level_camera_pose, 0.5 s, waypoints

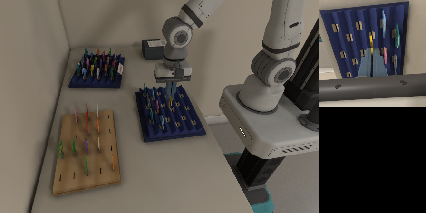R 61 441 568, 0 100 1, -98 0 -20, 1. Base. Camera 590, 4 65 76, 100 -6 0
R515610392500600501402500480001 B500500500

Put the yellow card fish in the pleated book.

R516621392500600501402500480000
